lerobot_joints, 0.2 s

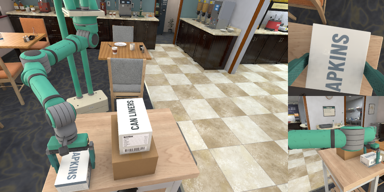R joints 55 89 -95 66 -93 79 -145, 757 -315 921, 11 -5 -99, -41 -91 0, 128. Camera 1160 -295 1546, -64 49 -59, 56 82 7
{"j1.pos": 54.9, "j2.pos": 88.8, "j3.pos": -95.3, "j4.pos": 65.6, "j5.pos": -93.1, "j6.pos": 79.1, "j7.pos": -144.7, "grip.pos": 100}

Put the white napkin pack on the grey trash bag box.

{"j1.pos": 55.0, "j2.pos": 88.8, "j3.pos": -95.2, "j4.pos": 65.7, "j5.pos": -93.1, "j6.pos": 79.1, "j7.pos": -144.7, "grip.pos": 82}
